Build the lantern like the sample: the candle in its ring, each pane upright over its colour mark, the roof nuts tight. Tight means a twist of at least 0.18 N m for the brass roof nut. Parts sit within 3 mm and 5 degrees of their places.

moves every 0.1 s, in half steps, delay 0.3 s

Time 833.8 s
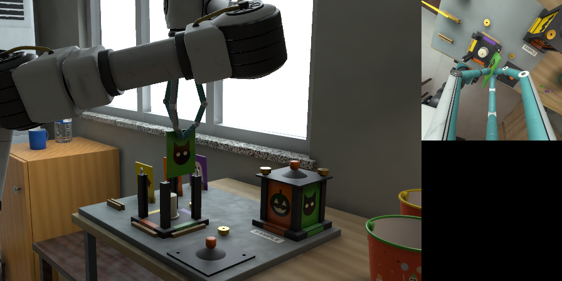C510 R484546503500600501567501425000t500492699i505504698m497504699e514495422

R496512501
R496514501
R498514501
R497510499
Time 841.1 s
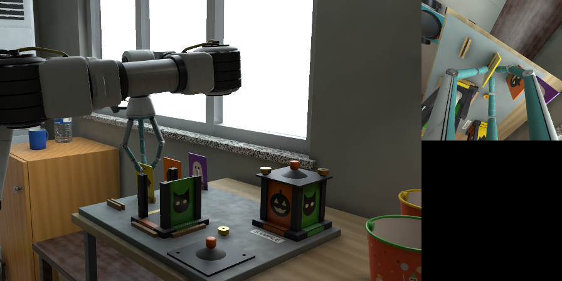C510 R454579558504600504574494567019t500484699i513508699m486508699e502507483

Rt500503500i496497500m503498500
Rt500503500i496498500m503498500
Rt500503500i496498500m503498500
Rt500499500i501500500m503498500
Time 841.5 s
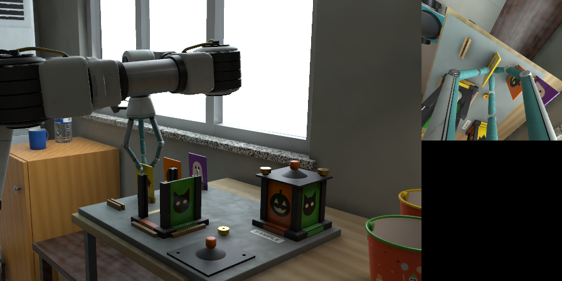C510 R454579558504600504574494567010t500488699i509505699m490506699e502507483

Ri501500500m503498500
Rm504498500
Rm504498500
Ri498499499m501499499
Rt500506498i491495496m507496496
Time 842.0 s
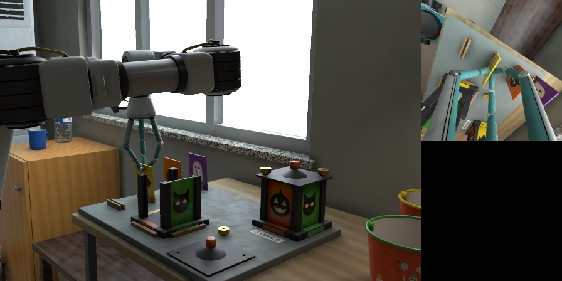C510 R454579558504600504574494567006t500488699i507504700m493504699e502507483

Rt500512496i484491493m514492493
R497496499t500514495i482489492m518490492
R496486499m517490492
R496472499t500513495i483490492
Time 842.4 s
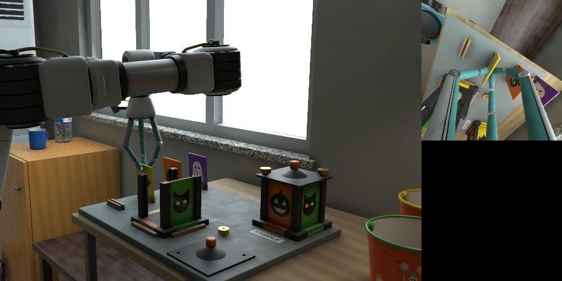C510 R454579558504600504574494567003t500488699i506503699m496503699e502507483

R495466497500502500500
R498464494500508500500
R503460482501520502500
R511454469501538502500e514474470
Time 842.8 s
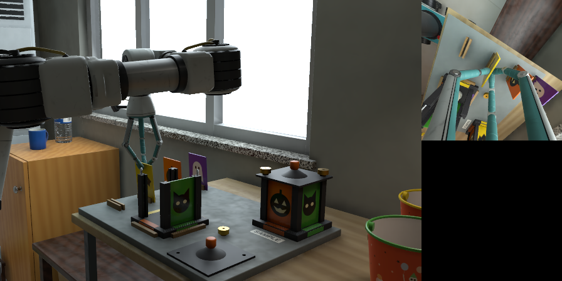C510 R454577558504600504574494567000t500490698i505502698m496502698e502506483

R519442448499562504500e523466448
R525428429499586504500
R534410409500610506500
R540398395500628506500
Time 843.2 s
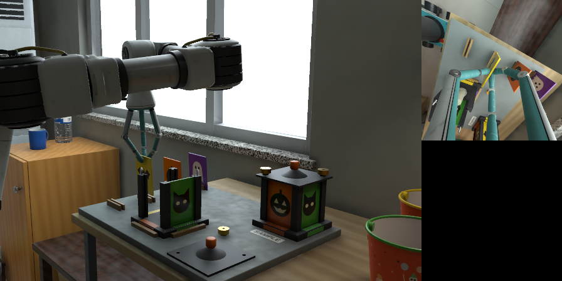C510 R454572556504600504580494560000t500490698i505502698m496502698e503503481

R544392387500636506500
R542396388497636505500e524448385
R537410400497624505500e516454394
R530430417497606503500e511464410
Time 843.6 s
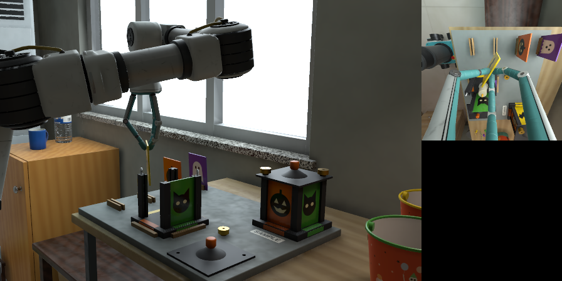C510 R459559543503600503599497511000t500490698i505502698m496502698e508496469

R522456436497580503500e507476429
R513480456496556501500e506494454
R507504475498532501500e505502469
R501518489498516501500e505510484
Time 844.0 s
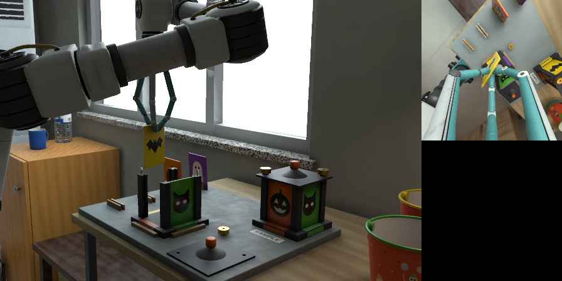C510 R465546528501600502587500451000t500490698i505502698m496502698e511489451

R497518497e504510492
hold
hold
hold
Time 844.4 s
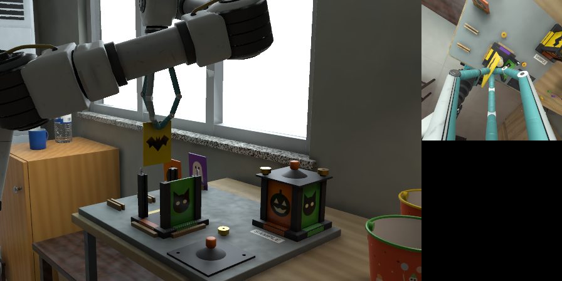C510 R468543521500600500567500426000t500490698i505502698m496502698e512488446

hold
hold
hold
hold
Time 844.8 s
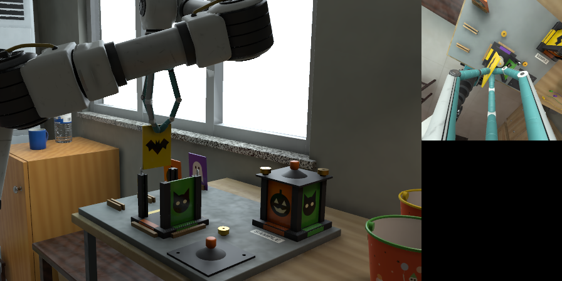C510 R468545521500600500567500426000t500490698i505502698m496502698e512488446

hold
R499502498501500497500
R499506496501502496500
R499510496
R497510497501500497500
R497512499
R497512499
R497514499
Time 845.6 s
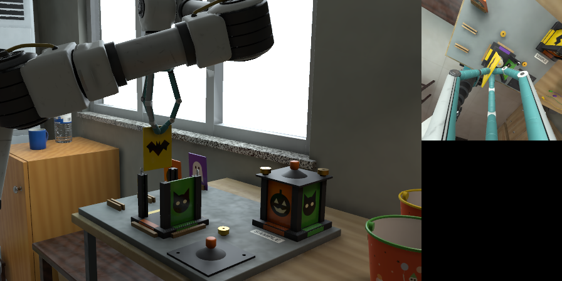C510 R468546520501600500566499425000t500490698i505502698m496502698e512488445

R496514501
R496510501
hold
hold
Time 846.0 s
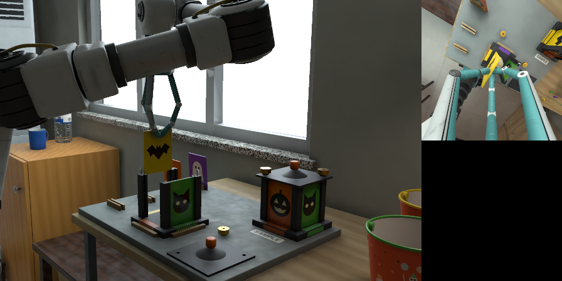C510 R469548520502600501567499426000t500490698i505502698m496502698e512489445

hold
R497510499
R497524499
R496550499
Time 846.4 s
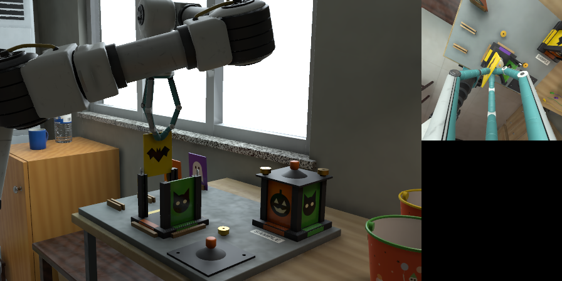C510 R468550520502600501567499426000t500490698i505502698m496502698e512490445

R496570501
R496586501
R496592499
R497586499
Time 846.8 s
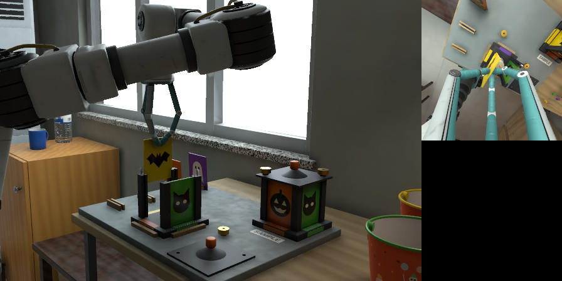C510 R468555520502600500567499426000t500490698i505502698m496502698e513492445

R496574499e506530494
R496556499e504522494
R496536499
R496520501
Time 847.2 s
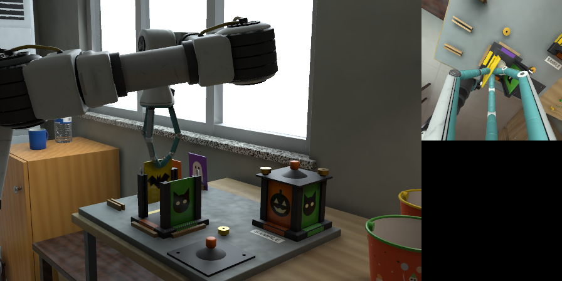C510 R468567520502600500567499426000t500490698i505502698m496502698e514499445

hold
hold
hold
Rt500506498i491495496m509495496
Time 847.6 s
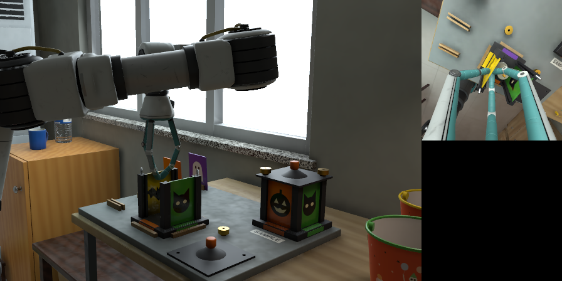C510 R468575520502600501567499426000t500490698i505502698m497502698e515502445

Rt500499500i500499500m500499500
Ri501500500m499500500
Rt500499500i501500500m499501500
Rt500498500i502501500m498501500
Rt500497500i502501500m498501500
Rt500492500i509505500m490505500
Rt500494501
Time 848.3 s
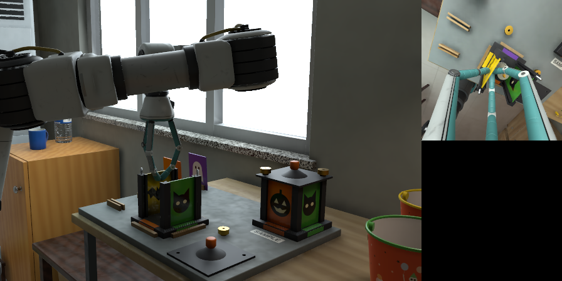C510 R468575520502600501567499426004t500488698i506504699m495504699e515502445

Rt500497501m493504501
Rt500501501
R497490499
R497478499
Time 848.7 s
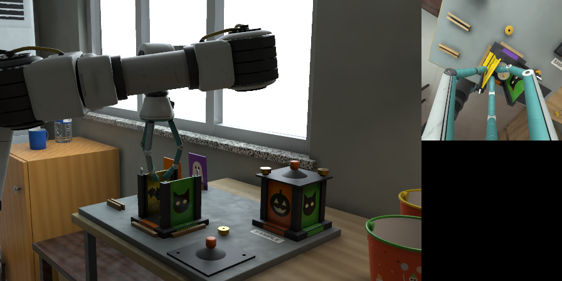C510 R468575520502600501567499426022t500481699i514508699m486508699e515502446

R498460501500502500500i500500501
R497442505500504500500t500499500
R498436520500516500500
R499442542502536499500
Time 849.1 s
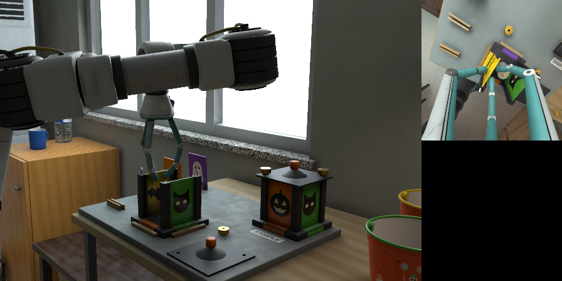C510 R468574520501600501567499426023t500482699i515509699m484509700e515501445

R500458571502562499500
R502476604504588499500
R504494631504610499500e469476600
R505506654506630498500
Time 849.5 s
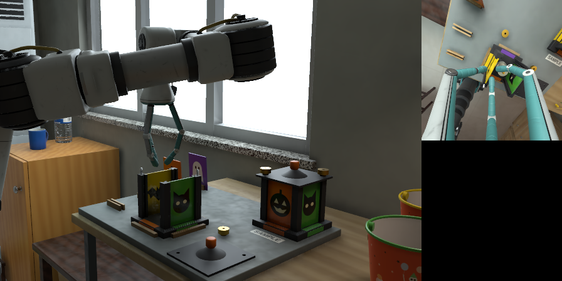C510 R469565524501600501558500419024t500481699i516509700m485509700e514497447

R505514660508636499500
R504516658508636499500
R503518642508622499500
R503516621508604499500
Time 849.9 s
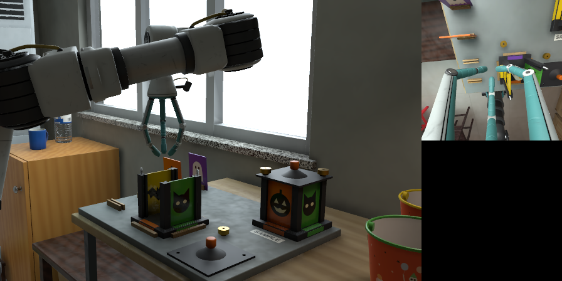C510 R470564544502600501502501400024t500481699i516509700m485509700e509494462

R500514592508580499500
R499512563506558498500
R500514538504536499500
R500518519
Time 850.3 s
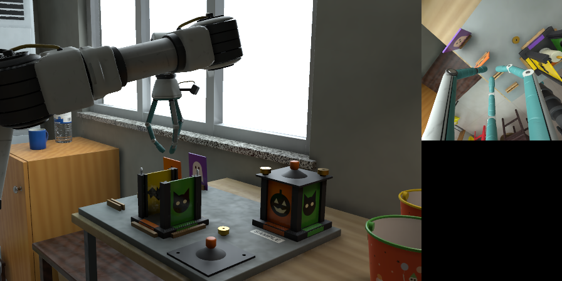C510 R471567567503600502441504419024t500481699i515509700m485509700e501494480

R499518509
hold
hold
hold
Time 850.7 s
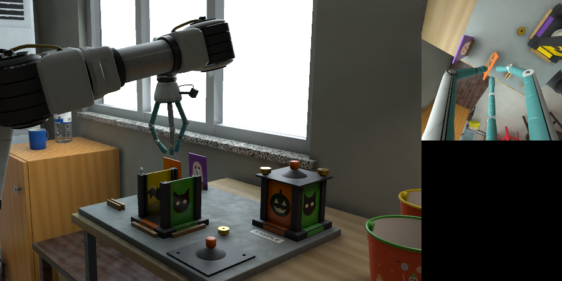C510 R471570573504600503426505433024t500481699i515509700m485509700e498495486

hold
R498514501502500499500
R496530501
R499544503501500497500
R499544503
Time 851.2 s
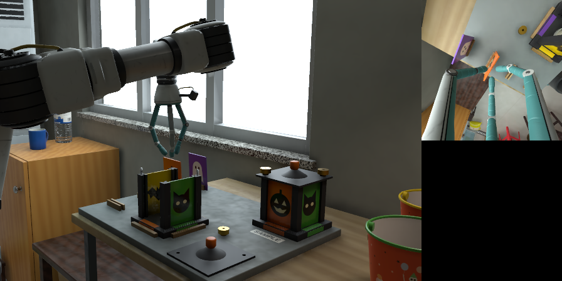C510 R471571573504600504426506433024t500481699i515509700m485509700e498496487

R499532503
hold
hold
hold
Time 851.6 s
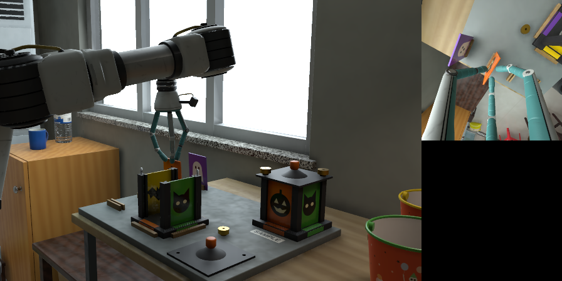C510 R471577574505600504426507433024t500481699i515509700m485509700e498498487

hold
Rt500503500i497498500m503498500
Rt500505500i495497500m505497500
Rt500505500i495497500
Rt500505500i495497500m505497500
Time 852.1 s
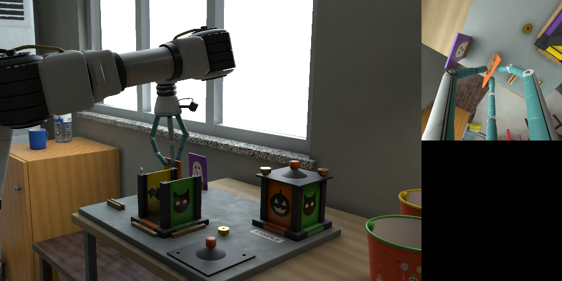C510 R472579574505600504426507433024t500481699i515509700m485509700e498499487

Rt500505500i495497500m505497500
Rt500505500i495497500m505497500
Rt500505500i495497500m505497500
Rt500501499i498498499m502499499
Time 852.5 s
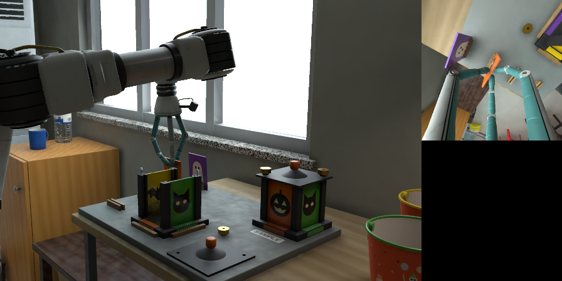C510 R472579574505600504426507433010t500488699i509505700m491506700e498499487

Rt500507497i492494496m508495496
Rt500512495i485490492m514491493
R496496499t500516493i482488490m517489491
R496484499t500515494m516489492
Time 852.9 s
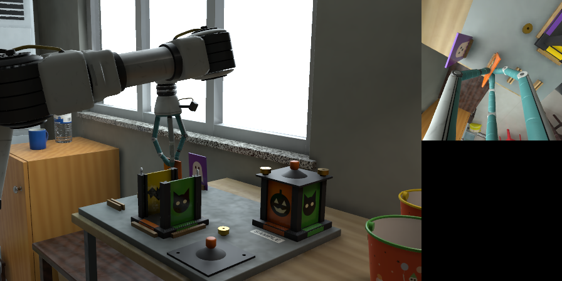C510 R472579574505600505426507433004t500490700i506504700m494504700e498499487

R495466497
R494434494i483489492
R493402483
R489372459
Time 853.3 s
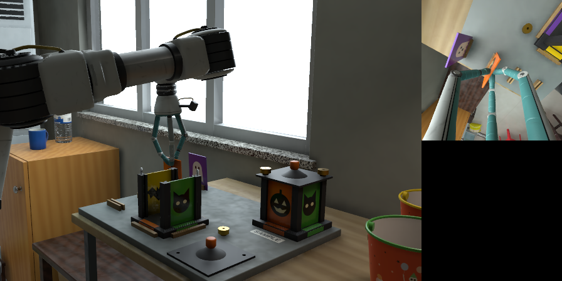C510 R471579574505600504426507433000t500492698i504503699m496503699e498499487

R486356431499500503500e511424444
R487364395e526430416
R488382365497500503500i484488492m515488492
R489410340495500504500
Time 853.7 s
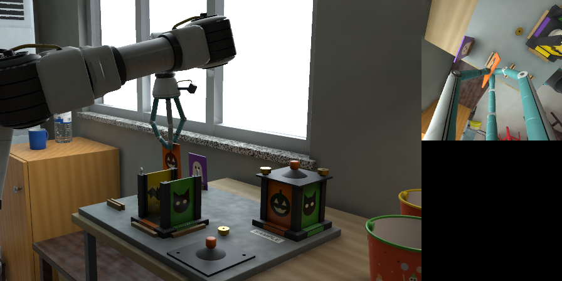C510 R471563571505600505426507433000t500492698i504503699m496503699e498493485

R489432327
R488448319493500504500
R488458317493500504500
R488470319493500504500
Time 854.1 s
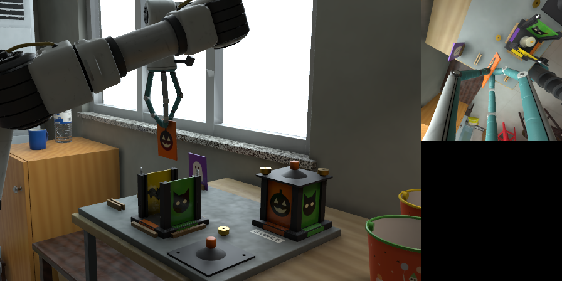C510 R469545550504600504426506433000t500491698i504503699m496503699e503483469

R490482331493500504500e523512356
R491502360
R492522397495500504500
R493536439i484487492m514487492
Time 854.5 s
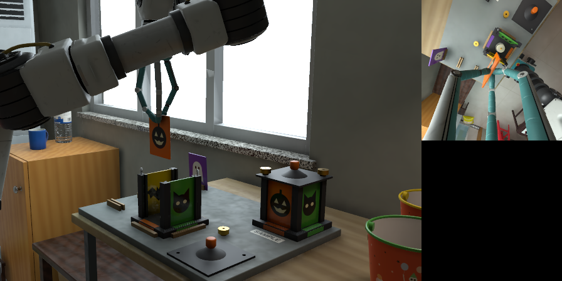C510 R468539521502600502426503433000t500491698i504503699m496503699e509481447

R495540470
R494528489
R495514497
hold
